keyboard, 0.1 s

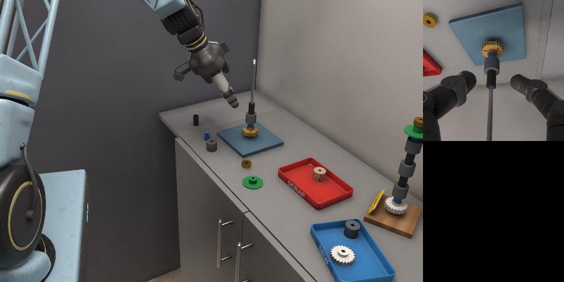R 55 551 1134, 49 87 11, -22 -1 98, 43, tips 0 -35 176, 30 125 157, 0 32 178, -30 125 157. Camera 1514, 0 53 85, 100 -1 0

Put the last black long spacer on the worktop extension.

> d1 w1
